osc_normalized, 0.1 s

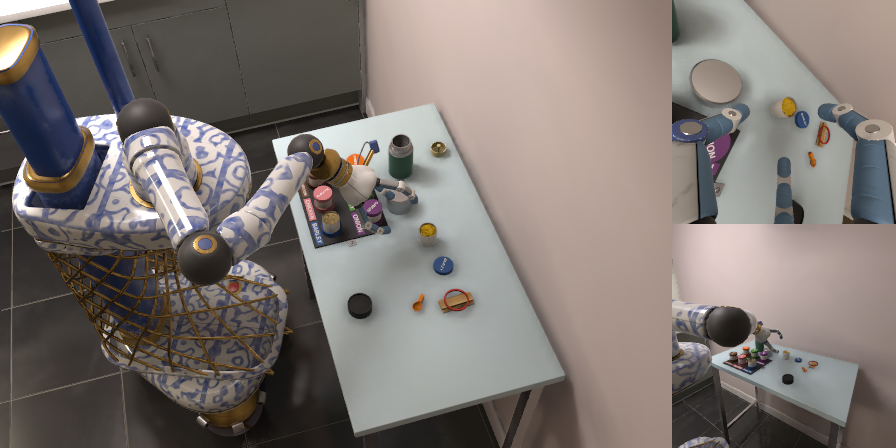R 559 20 845, 73 3 -69, 33 -89 31, 87, tips 0 -52 146, 44 26 146, -44 26 146. Camera 634 -973 2139, -12 58 -80, 99 13 -6

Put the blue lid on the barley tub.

[0.062, -0.041, -0.003, -0.006, 0.013, -0.136, -0.22, 0.000, 0.000, 0.000, 0.000, 0.000, 0.000, 0.000, 0.000, 0.000]
